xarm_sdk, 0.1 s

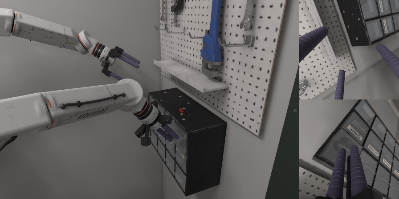R 908 -146 1121, 63 0 -77, -77 0 -63, 14. L 869 175 1292, 78 -33 -53, -53 11 -84, 116. Camera 622 -721 1553, 30 86 -41, 94 -35 -4
right.set_servo_cartesian([908.1, -146.0, 1120.9, -140.8, 0.1, -90.1])
right.set_gripper_position(100)
left.set_servo_cartesian([868.7, 175.0, 1291.8, -122.3, -4.8, -109.7])
left.set_gripper_position(850)

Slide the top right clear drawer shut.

right.set_servo_cartesian([917.4, -145.9, 1121.5, -140.1, 0.1, -90.0])
right.set_gripper_position(101)
left.set_servo_cartesian([868.6, 174.9, 1291.8, -122.3, -4.8, -109.7])
